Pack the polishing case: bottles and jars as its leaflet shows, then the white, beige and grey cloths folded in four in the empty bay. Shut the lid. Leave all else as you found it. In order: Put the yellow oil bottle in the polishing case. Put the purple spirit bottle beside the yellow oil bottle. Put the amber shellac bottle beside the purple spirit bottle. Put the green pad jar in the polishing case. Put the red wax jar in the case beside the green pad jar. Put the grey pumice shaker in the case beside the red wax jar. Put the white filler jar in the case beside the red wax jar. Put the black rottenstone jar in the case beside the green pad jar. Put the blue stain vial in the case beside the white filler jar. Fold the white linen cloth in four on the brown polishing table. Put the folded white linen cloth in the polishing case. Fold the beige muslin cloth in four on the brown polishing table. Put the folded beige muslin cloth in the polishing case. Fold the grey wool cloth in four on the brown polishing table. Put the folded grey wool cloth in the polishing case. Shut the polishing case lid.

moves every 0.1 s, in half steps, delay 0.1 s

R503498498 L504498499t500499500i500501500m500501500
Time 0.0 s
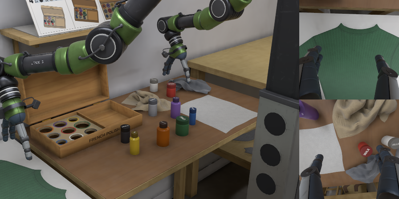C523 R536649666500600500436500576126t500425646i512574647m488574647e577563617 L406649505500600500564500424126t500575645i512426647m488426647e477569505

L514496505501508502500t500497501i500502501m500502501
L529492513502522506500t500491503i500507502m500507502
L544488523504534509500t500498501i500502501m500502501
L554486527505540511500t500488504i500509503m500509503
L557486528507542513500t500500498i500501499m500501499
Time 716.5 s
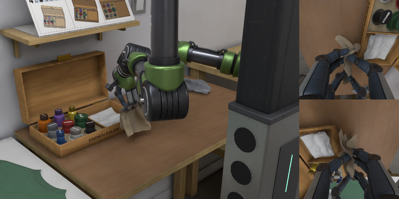C523 R497644582484599497569509428000t500495642i512506645m488507645e601593543 L483644568503599516431490572000t500505641i512491644m488490645e513592462

R451524547 L448524544
R451524550 L448524547
R452524551 L449524548
R452526551 L451526550
R454526552 L451528550
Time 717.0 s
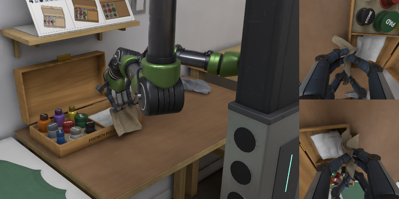C523 R487649591482598501569513429000t500495642i512506645m488507645e591593547 L472649578499598518431486571000t500505641i512491644m488490645e511593472

R454528552 L451528550
R454528552 L449528548
R453530550 L451528547
R453530550 L451530547
R456532549 L452534545
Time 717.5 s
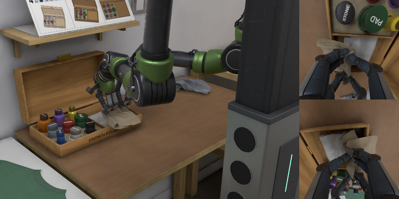C523 R476656602482598501569513429000t500495642i512506645m488507645e578591553 L462655588500598518431486571000t500505641i512491644m488490645e507593484

R456534549 L453536547
R458538548 L455538545
R459540547 L457540542
R462538544 L459540538
R469534536 L463536534
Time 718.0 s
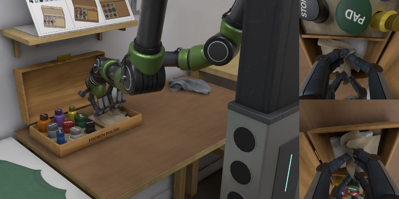C523 R467664612482598501569513429000t500495642i512506645m488507645e565587560 L453663598499598518431486571000t500505641i512491644m488490645e500590497

R475526529 L470528526
R486516517 L482516516
hold
hold
hold
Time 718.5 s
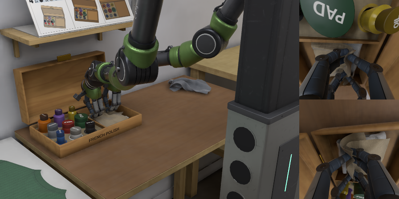C523 R462668616482598501569513429000t500495642i512506645m488507645e556582566 L448668603499598518431486571000t500505641i512491644m488490645e496586506

hold
R497500509503500503500 L499500501503500503500
R491500516504500504500 L496500504504500504500
R486498520506500505500 L493500507506500505500
R486498520506500505500 L493498507506500505500
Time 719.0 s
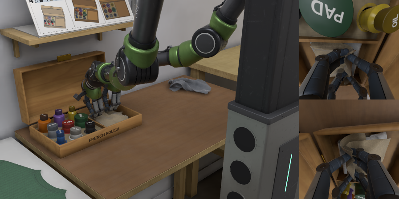C523 R461668618481598503569515429000t500495642i512506645m488507645e555582566 L448668604498598520431484571000t500505641i512491644m488490645e496586506

R491498516 L496498504
R497498509503500503500 Li500518492
hold
hold
R508484494503502503500 L503486491503500503500i500518491
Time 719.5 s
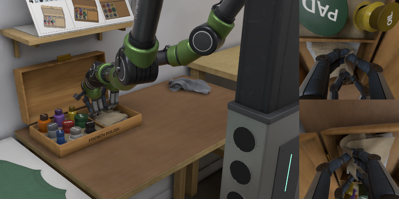C523 R460668620478598505569519430000t500495642i512506645m488507645e553581567 L447668605496597522432481570000t500505641i512492645m488490645e496586506

R514470485506502505500 L505470486506500505500m500518491
R521452478510500510500 L509454481507500510500
R523440472512500511500 L512442478510500512500
R525432474515500514500 L513434477513500515500
R522428477516500515500 L514430480516500515500
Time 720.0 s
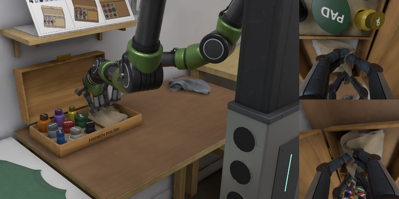C523 R462660617473596510567526431000t500495642i512506645m488507645e562586562 L448660602491596527433474569000t500505641i512492645m488490645e499589500

R515426484516500515500 L509426484516500515500
R510426493517500516500 L505426491517500516500
R501426501517500516500 L499426499519500518500
R493430510519500518500 L490430507519500518500
R482436522519500518500 L478436520519500518500
